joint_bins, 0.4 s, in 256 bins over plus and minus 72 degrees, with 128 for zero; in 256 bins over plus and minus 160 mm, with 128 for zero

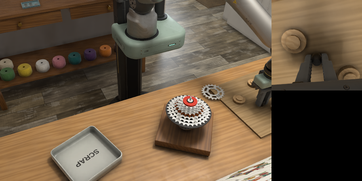R joints -13 51 8 71 -7 59 25, 653 193 25, 0 0 -100, -6 -100 0, 19. Torso joints 453. Base. Camera 1123 -512 711, -68 30 -66, 41 91 0

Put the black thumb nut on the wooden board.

128 128 128 128 128 128 128 78 128 128 128 128
